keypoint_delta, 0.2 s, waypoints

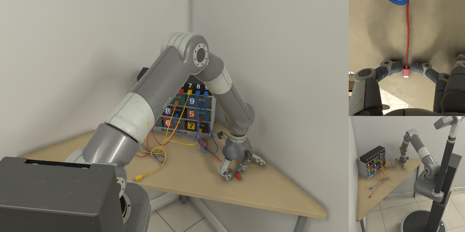R 234 952 924, 4 100 -4, 84 -1 55, 15, tips 0 -20 157, 30 123 159, 0 18 160, -30 125 157. Base. Camera 955, 0 59 81, 100 1 0

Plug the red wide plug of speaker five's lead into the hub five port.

R500502500506500504495500496t500504500i500502498m500496500r500500500 B500500500
